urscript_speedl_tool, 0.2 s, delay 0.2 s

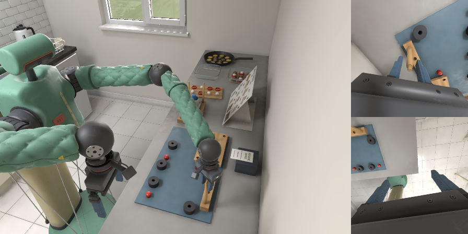R -197 589 426, 0 100 0, -21 0 -98, 110. L 112 869 672, 0 100 0, -54 0 84, 35. Base. Camera 1900, -2 60 80, 100 3 0

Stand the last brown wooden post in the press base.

speedl(in_tool([-0.002, 0.000, -0.001, 0.00, 0.00, 0.00]), a=5) # right
rq_move(0) # right
speedl(in_tool([0.003, 0.001, 0.008, 0.00, 0.00, 0.00]), a=5) # left
rq_move(174) # left
set_base([0.000, 0.000, 0.00])
